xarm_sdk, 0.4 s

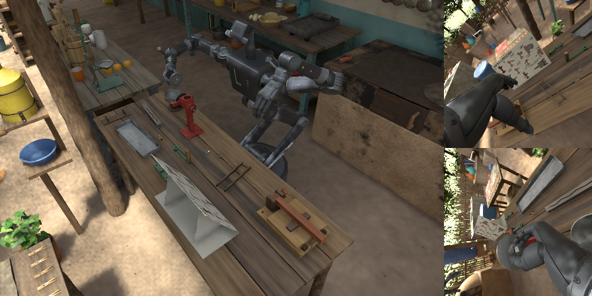R 433 -234 282, 0 100 1, 77 1 -64, 24, tips 15 27 124, 23 66 125, 5 66 125, -10 42 56, -22 41 51. L 351 454 398, 0 0 -100, -100 0 0, 96, tips 15 12 123, 21 -106 124, 4 -106 125, -13 -107 122, -28 -104 102. Base. Camera 1117 1250 1171, -41 -62 -67, -81 59 -5
right.set_servo_cartesian([433.0, -233.7, 282.3, -89.0, -50.4, -0.8])
right.set_gripper_position(209)
right.move_thumb(14.6, 27.3, 124.4)
right.move_index(23.2, 66.2, 125.3)
right.move_middle(5.2, 65.6, 124.9)
right.move_ring(-10.1, 42.3, 56.3)
right.move_little(-21.7, 41.5, 51.3)
left.set_servo_cartesian([351.2, 454.3, 397.8, -180.0, -0.1, -89.9])
left.set_gripper_position(850)
left.move_thumb(15.1, 12.0, 123.1)
left.move_index(21.1, -105.7, 124.2)
left.move_middle(4.0, -106.2, 125.3)
left.move_ring(-12.5, -106.9, 121.5)
left.move_little(-28.1, -104.4, 102.2)
base.move(0.0, 0.0, 0.0)

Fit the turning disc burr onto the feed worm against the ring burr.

right.set_servo_cartesian([459.3, -206.1, 203.3, -89.0, -49.9, -0.8])
right.set_gripper_position(77)
right.move_thumb(18.1, 56.5, 113.5)
right.move_index(21.1, 50.7, 120.2)
right.move_middle(5.2, 53.1, 119.2)
right.move_ring(-10.6, 41.9, 56.7)
right.move_little(-21.3, 41.5, 51.3)
left.set_servo_cartesian([351.5, 454.3, 397.7, -180.0, -0.1, -89.9])
left.move_thumb(15.0, 12.0, 123.1)
base.move(0.0, 0.1, 0.0)
